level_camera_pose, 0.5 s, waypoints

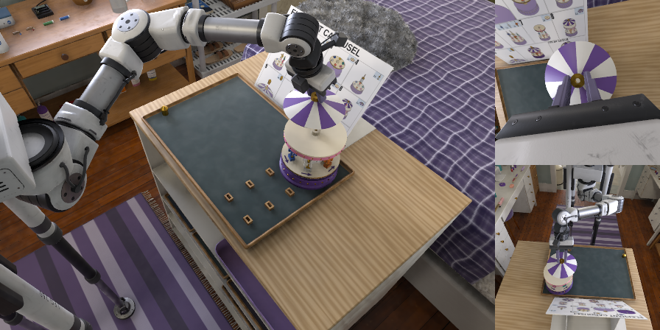R 172 584 683, 32 90 29, 67 0 -74, 25. Base. Camera 858, 0 79 62, 100 0 0
R543646421532590529567500426025 B500500500

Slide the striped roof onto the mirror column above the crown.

R546649416533590529566500425000
